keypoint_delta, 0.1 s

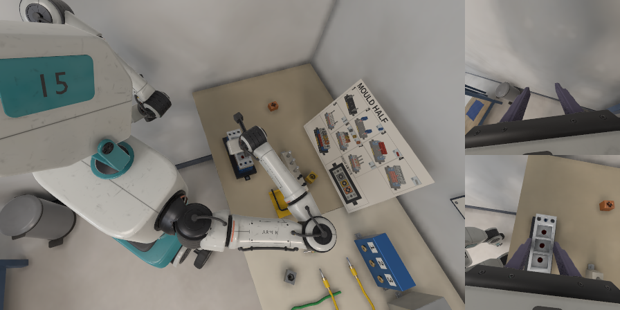R 39 809 408, -11 92 37, 95 -1 32, 58. L -370 714 510, -61 69 39, 68 20 70, 67. Base. Camera 1780, 1 91 42, 100 -1 0

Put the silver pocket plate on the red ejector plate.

R500504500512500504488500496 L500500500
